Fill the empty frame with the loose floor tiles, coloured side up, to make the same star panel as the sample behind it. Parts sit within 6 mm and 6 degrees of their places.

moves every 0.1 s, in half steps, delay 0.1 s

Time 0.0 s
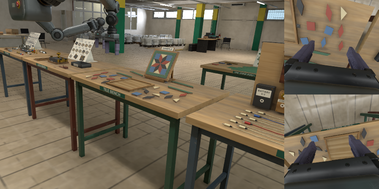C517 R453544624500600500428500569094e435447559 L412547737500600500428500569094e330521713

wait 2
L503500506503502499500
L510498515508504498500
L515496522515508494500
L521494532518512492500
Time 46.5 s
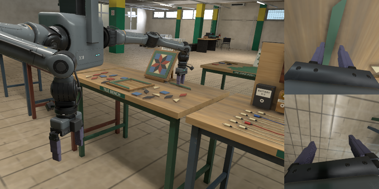C517 R446601412500600500541500591094e379503407 L583605681500600500425500433040e518519652

hold
hold
L503506504500504500500
L507508508500508500500e512502484
L506510506e509500489
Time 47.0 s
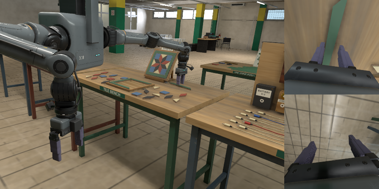C517 R446601412500600500541500591094e379503407 L584606682500600500424500435040e519520651

L503510502500504500500e502500497
L499514502e501504498
L500514500e501508498
L500510500e500506500
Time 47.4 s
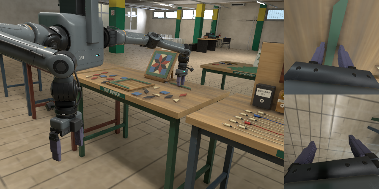C517 R446601412500600500541500591094e379504407 L584609683500600500422500437040e520520649

Le500502500
hold
hold
hold
hold
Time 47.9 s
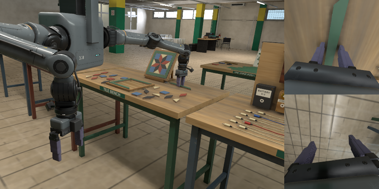C517 R446601412500600500541500591094e379503407 L584610683500600500422500437040e520521649

L501500498
hold
L501500498
hold
hold
L500500500500500500460
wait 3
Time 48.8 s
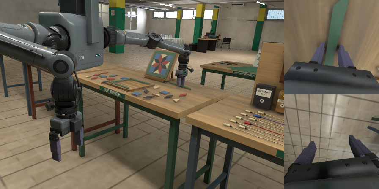C517 R446601412500600500541500591094e379503407 L584610683500600500422500437040e520521649

hold
hold
hold
hold
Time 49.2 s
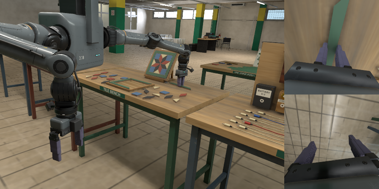C517 R446601412500600500541500591094e379503407 L584610683500600500422500437026e520521649

L500488500
L500466500
L489458491500490500500
L469464473500476500500
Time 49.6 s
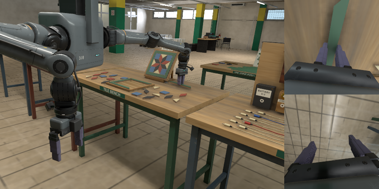C517 R446601412500600500541500591094e379503407 L584605682500600500423500436026e520519650

L446476461500464500500
L429488455498454499500
L421498453498448499500
L409500453497442501500
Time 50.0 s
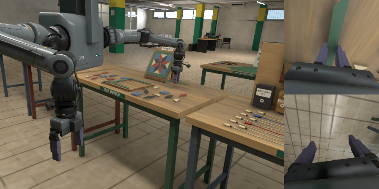C517 R446601412500600500541500591094e379504407 L572601674501600500445501416026e503515667

L394500456497436501500
L386502461499434502500e401510550
Re500496500 L382504466499432502500e405492538
Re502498501 L381502470497432501500e407474530
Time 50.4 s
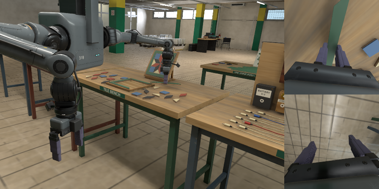C517 R446601412500600500541500591094e379503407 L549601665501600501491501400026e482518680

L382500473496432503500e407458523
L380500476496432503500e413442513
L383502480499434502500e414434507
L392504483499440502500e422448500
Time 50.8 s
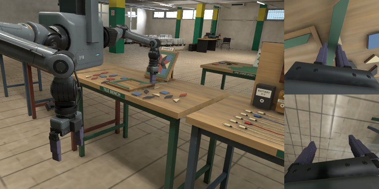C517 R446601412500600500541500591094e379503407 L523601659501600500541500409026e461509685

L409504486496448503500
L430510490496462503500
L455514495499476502500
L478508499500486500500
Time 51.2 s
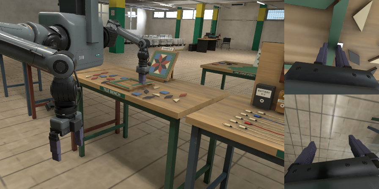C517 R446601412500600500541500591094e379503407 L505603656501600500570499428026e446501685

L494502499
hold
L500500500
hold
hold
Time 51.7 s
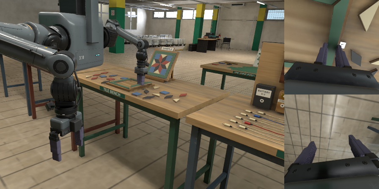C517 R446601412500600500541500591094e379503407 L503603656501600500573499431026e444501684

L497500505
L494502506
L495502504
L499504502
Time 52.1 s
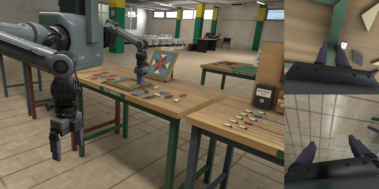C517 R446601412500600500541500591094e379503407 L503604657501600499573499431026e443500684

L502512501
L502518501
L501512498
L502506497
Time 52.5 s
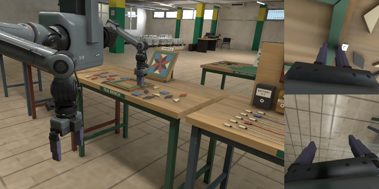C517 R446601412500600500541500591094e379503407 L503607657501600500572499431026e444501684

hold
L504502497
hold
hold
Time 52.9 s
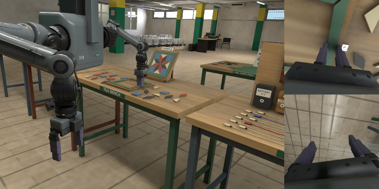C517 R446601412500600500541500591094e379503407 L503607657500600500572500431026e445501684

L504502497500500500525
hold
hold
hold
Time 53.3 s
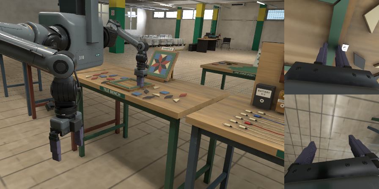C517 R446601412500600500541500591094e379503407 L503607657500600500572500431028e446501685

hold
hold
L497498501
L497488501
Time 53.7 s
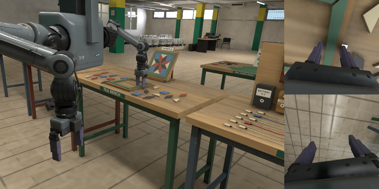C517 R446601412500600500541500591094e379503407 L503607657500600500572500431051e446501685

L502478505
L515470534e487498499
Re500504500 L529468567500502500500e489498499
L538478588500504500500e503496499
